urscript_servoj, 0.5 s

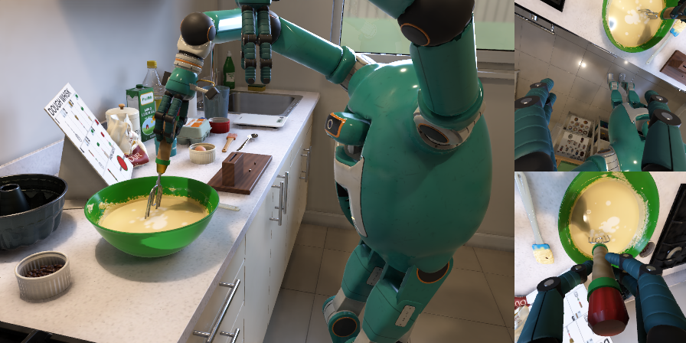R joints 123 28 -92 63 110 -70 -7, 576 72 221, 30 19 -93, 34 89 29, 14, tips 0 -16 144, 12 15 145, -12 16 146. L joints 135 73 -88 79 122 -115 129, 425 278 399, 0 1 -100, 0 -100 -1, 126, tips 0 75 145, 12 -74 147, -12 -74 147. Torso joints 480. Base. Camera 522 978 497, -15 -92 -37, -99 15 2
servoj([2.1399, 0.4819, -1.6058, 1.0968, 1.9213, -1.2172, -0.1308]) # right
rq_move(226) # right
set_thumb([0.000, -0.016, 0.144]) # right
set_index([0.012, 0.015, 0.145]) # right
set_middle([-0.012, 0.016, 0.146]) # right
servoj([2.3536, 1.2665, -1.5446, 1.3803, 2.1312, -2.0008, 2.2586]) # left
rq_move(0) # left
set_thumb([0.000, 0.075, 0.145]) # left
set_index([0.012, -0.074, 0.147]) # left
set_middle([-0.012, -0.074, 0.147]) # left
set_torso([0.480])
set_base([0.000, 0.000, 0.0000])

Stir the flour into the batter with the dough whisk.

servoj([2.1572, 0.2062, -1.5833, 0.7299, 1.9460, -1.2775, -0.2078]) # right
rq_move(255) # right
set_thumb([0.000, 0.009, 0.131]) # right
set_index([0.012, -0.005, 0.136]) # right
set_middle([-0.012, -0.005, 0.137]) # right
servoj([2.3547, 1.2651, -1.5440, 1.3800, 2.1319, -2.0010, 2.2603]) # left
